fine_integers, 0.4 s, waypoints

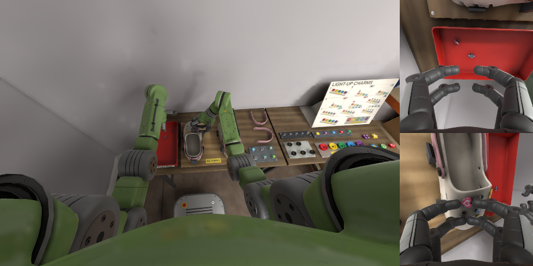R 517 -23 99, -5 50 -86, 10 86 50, 17, tips 18 -16 129, 18 17 129, -18 7 131, -18 -7 131. L 549 182 113, 0 14 -99, -100 1 0, 22, tips 19 19 131, 18 -19 130, -18 -19 131, -18 19 131. Base. Head -5 60. Camera 101 -5 777, 50 -4 -87, -9 -100 0
51682,-2284,9901,-1345,-29561,-7932,1708,1821,-1575,12891,1842,1733,12945,-1842,721,13080,-1842,-736,13108,54886,18235,11311,-21414,21530,1532,2183,1889,1900,13067,1842,-1883,13045,-1842,-1881,13078,-1842,1891,13087,0,0,0,-855,10468

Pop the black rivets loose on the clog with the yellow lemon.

50971,-3403,12451,-1161,-29835,-6735,3344,1822,-2345,12985,1842,2538,12976,-1842,2319,13024,-1842,-2236,13108,54830,18192,11351,-21410,21519,1528,2187,1888,1893,13068,1842,-1894,13037,-1842,-1908,13091,-1842,1879,13094,-4,-9,-8,-830,10461
